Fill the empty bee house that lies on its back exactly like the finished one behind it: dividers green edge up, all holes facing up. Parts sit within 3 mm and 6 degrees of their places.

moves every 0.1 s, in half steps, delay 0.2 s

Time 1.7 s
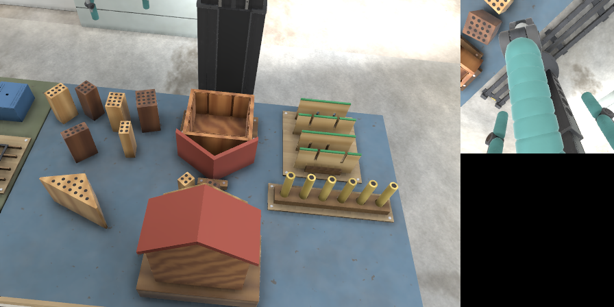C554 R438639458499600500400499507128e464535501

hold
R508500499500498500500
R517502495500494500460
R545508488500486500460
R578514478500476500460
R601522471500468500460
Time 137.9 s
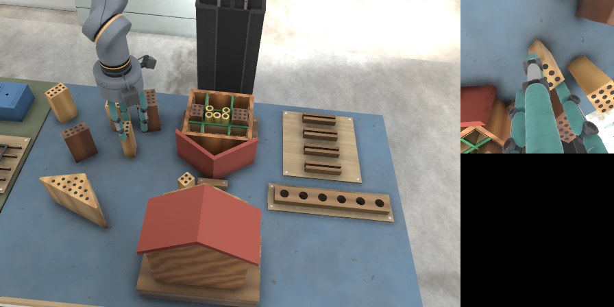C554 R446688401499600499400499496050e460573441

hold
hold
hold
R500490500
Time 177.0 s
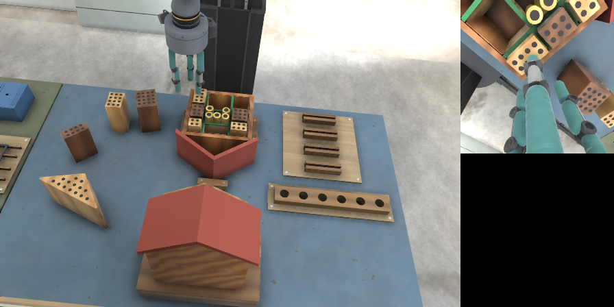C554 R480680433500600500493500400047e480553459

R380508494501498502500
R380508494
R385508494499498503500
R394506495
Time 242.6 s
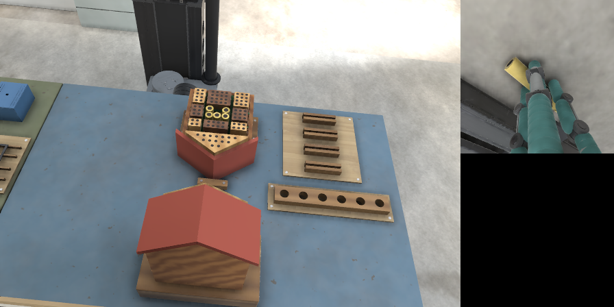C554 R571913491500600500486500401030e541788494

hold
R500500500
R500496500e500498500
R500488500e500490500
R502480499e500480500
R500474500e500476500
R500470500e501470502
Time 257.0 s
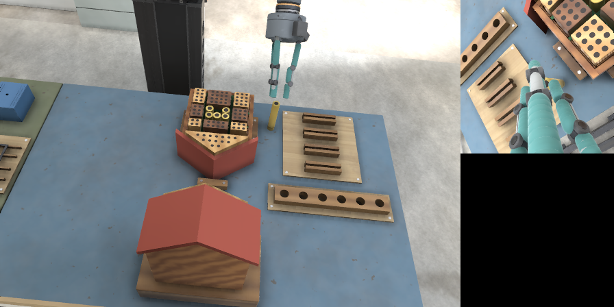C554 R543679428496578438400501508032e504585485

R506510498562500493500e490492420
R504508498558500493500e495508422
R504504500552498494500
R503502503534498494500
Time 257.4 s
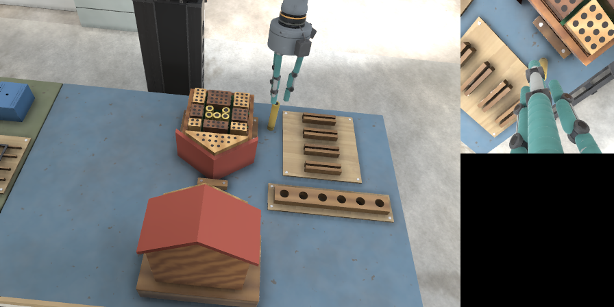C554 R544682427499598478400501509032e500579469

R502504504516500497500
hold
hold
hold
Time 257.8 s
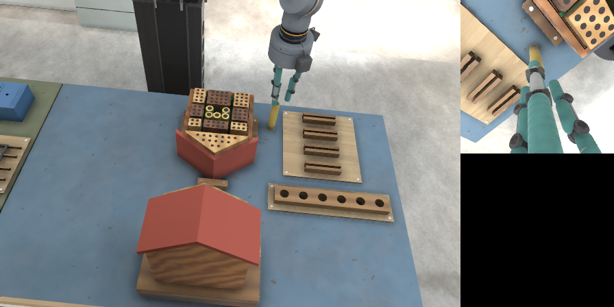C554 R545682428501600500400501508032e501582458

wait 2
R497506499
R494514496
R496522495
R497526497
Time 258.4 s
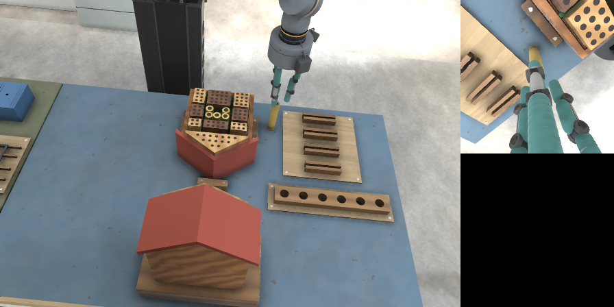C554 R544683427501600500400501508032e501583458

R499522498
R500516500500500500478
hold
R500504500
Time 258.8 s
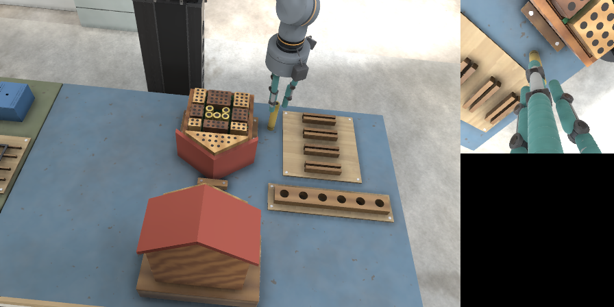C554 R544688427501600500400501508032e501586457

hold
hold
hold
hold
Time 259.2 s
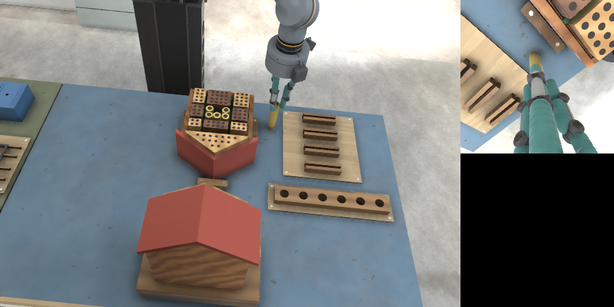C554 R544689427501600500400501508020e501586457

R500488500
R500472500
R500444500
R498418501
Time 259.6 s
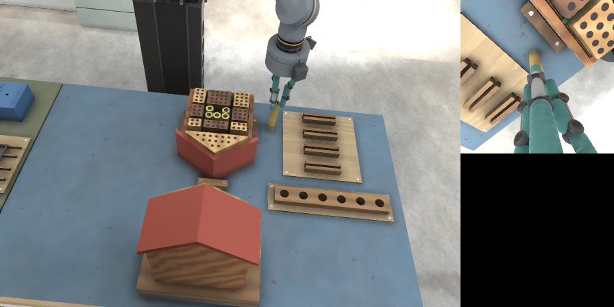C554 R544687427501600500400501508019e501586457

R488406498
R474406494
R441414488
R410428481
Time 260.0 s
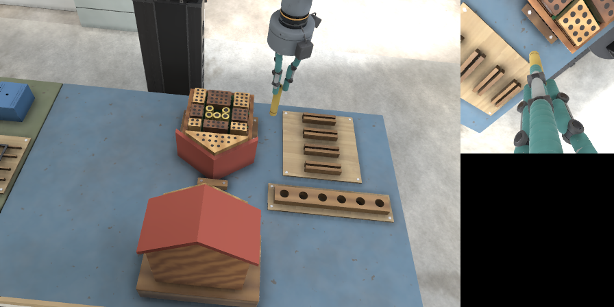C554 R542669427502600499400502508019e497577459

R391454478
R386482476
R391498478
R403502480
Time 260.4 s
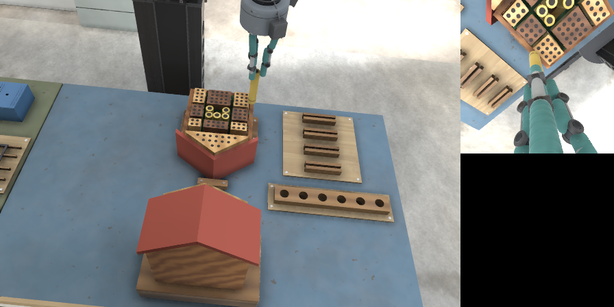C554 R522656422502600499400502508019e482566461

R432502487
R463500494
R486500497
hold
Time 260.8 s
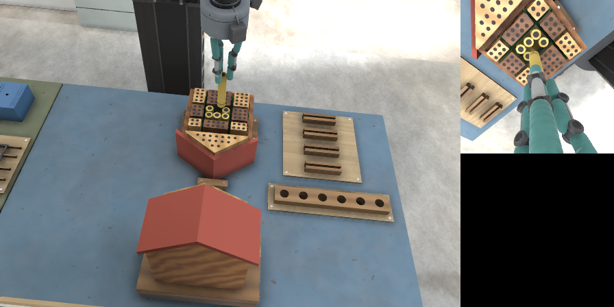C554 R504656418502600500400502508019e469562461

hold
R499506498
R498512496
R499518498
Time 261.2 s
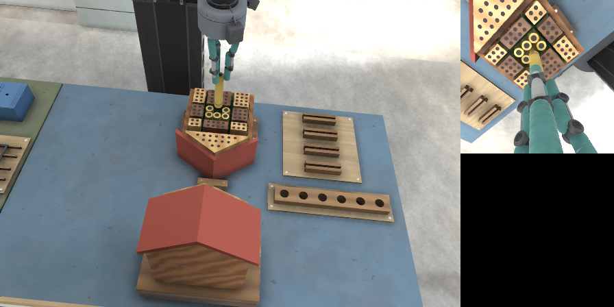C554 R503656418501600500400501508019e468562461

R500526500
R500532500
R500536500
R498544501
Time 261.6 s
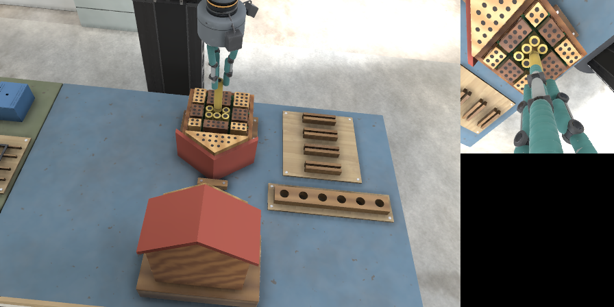C554 R502661417501600500400501508019e468563460

R498550501
R500556500e505528487
R500558500e505530487
R500550500e504526490
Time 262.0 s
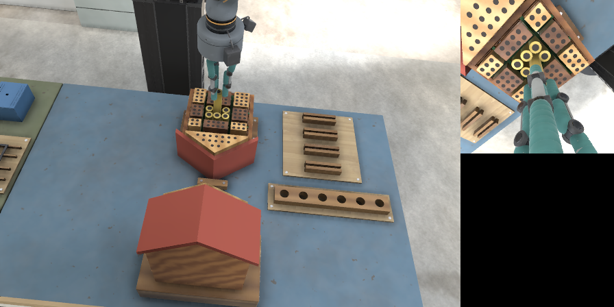C554 R502671417500600500400500508019e470567457

R500538500e503520492
R500524500e504512494
R500514500500502500510
R500508500500502500508
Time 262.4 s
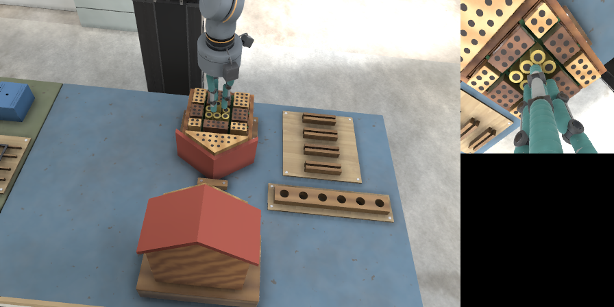C554 R502682417501600500400501508019e472573454

R500504500
hold
hold
hold
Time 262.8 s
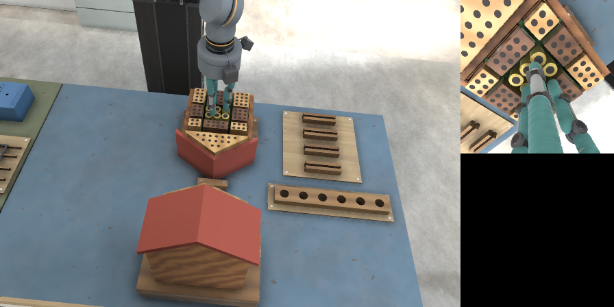C554 R502683417501600500400501509028e472574454

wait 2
R501488502
R500470511
R502442536
R506416556500500500540
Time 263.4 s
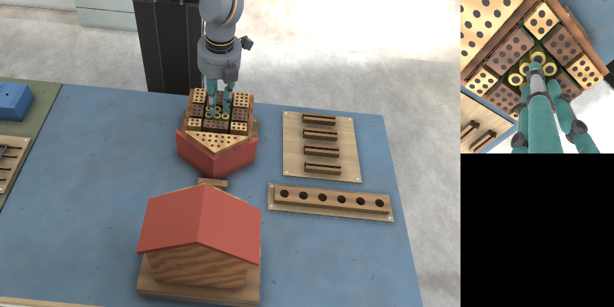C554 R503682418501600500400501509028e472573454

R505406554501500502540
R504410540501500502540
R502436521503500501540
R500462506503500501540
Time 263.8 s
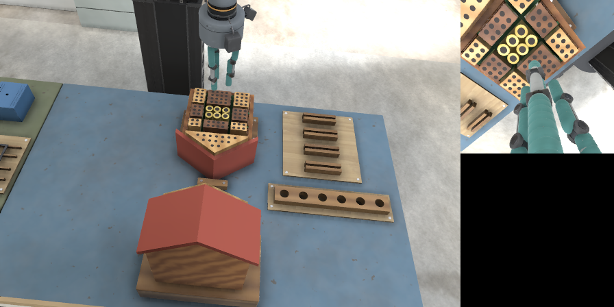C554 R503666427501600499400501509034e467562464

R500482500503500501540
R500496500501500502540
R500502500500500500540
R500500500500500500540
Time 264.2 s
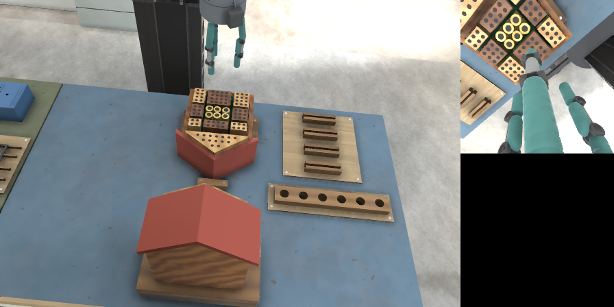C554 R503655430501600500400501509069e465558468

R500500500500500500540
R500500500500500500532
hold
hold
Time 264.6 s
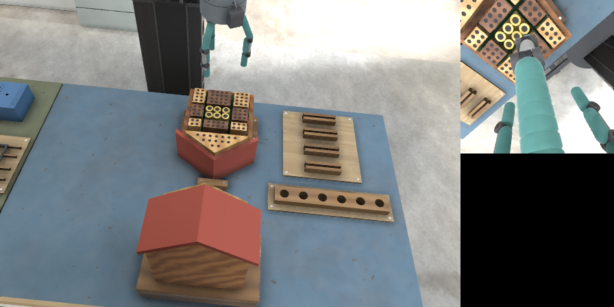C554 R503656430501600499400501509105e465558468

hold
hold
hold
hold
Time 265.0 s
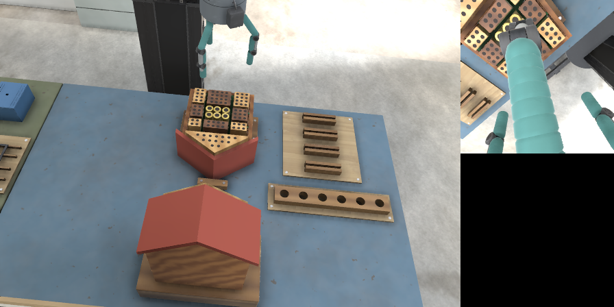C554 R503656430501600500400501509128e465558468

hold
hold
hold
hold
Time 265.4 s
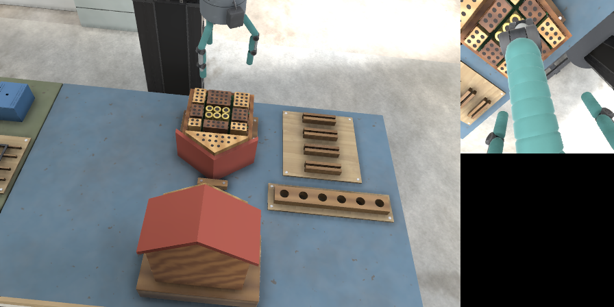C554 R503656430501600500400501509128e465558468

hold
hold
hold
hold
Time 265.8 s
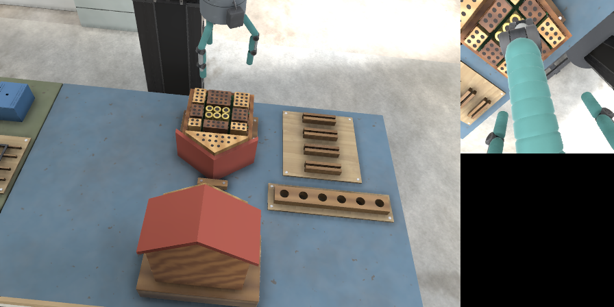C554 R503656430501600500400501509128e465558468

done
